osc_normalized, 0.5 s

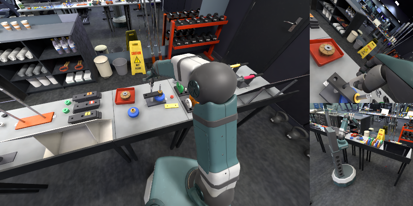R 589 328 990, 0 0 -100, 86 51 0, 13, tips 15 32 124, 21 59 125, 4 61 125. Base. Head 11 53. Camera 13 187 1543, 60 12 -79, 19 -98 0

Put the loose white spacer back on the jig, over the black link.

[-0.001, 0.002, -0.128, 0.000, 0.000, 0.000, 1.00, 0.000, 0.000, 0.000, 0.000, 0.000, 0.000, -0.003, 0.006, -0.001, 0.000, 0.000, 0.000, 0.000, 0.000]
